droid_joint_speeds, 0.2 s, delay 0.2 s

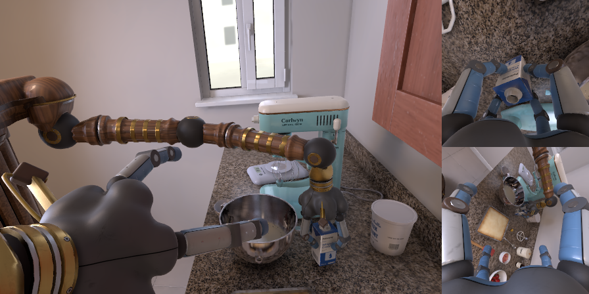R joints 59 67 -43 107 111 -93 49, 641 -253 1356, 18 81 -56, 98 -9 18, 195, tips 0 -110 179, 109 0 179, 0 109 179, -109 0 179. L joints 12 84 -85 43 -100 83 -116, 937 120 1012, 10 -1 -100, -83 -55 -8, 53, tips 0 37 178, 37 0 178, 0 -36 178, -36 0 178. Torso joints 383. Camera 753 -508 1586, -15 91 -38, 99 12 -10

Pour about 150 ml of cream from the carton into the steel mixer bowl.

[0.00, 0.00, 0.00, 0.00, 0.00, 0.00, 0.00, 0.00, 0.000, 0.000, 0.000, 0.000, 0.000, 0.000, 0.000, 0.000, 0.000, 0.000, 0.000, 0.000, -0.03, 0.26, 0.07, -0.05, 0.12, 0.24, -0.01, 0.81, 0.000, 0.000, 0.000, 0.000, 0.000, 0.000, 0.000, 0.000, 0.000, 0.000, 0.000, 0.000, 0.000]
